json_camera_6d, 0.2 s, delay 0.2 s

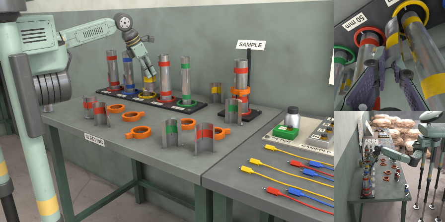R -75 -171 1329, 41 76 51, -36 -38 85, 12. Base. Camera 412, -5 -94 -34
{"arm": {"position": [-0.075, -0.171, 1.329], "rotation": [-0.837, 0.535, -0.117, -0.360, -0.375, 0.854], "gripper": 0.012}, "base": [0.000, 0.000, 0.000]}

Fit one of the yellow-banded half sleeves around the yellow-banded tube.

{"arm": {"position": [-0.064, -0.162, 1.345], "rotation": [-0.783, 0.556, -0.280, -0.538, -0.378, 0.754], "gripper": 0.000}, "base": [0.000, 0.000, 0.000]}
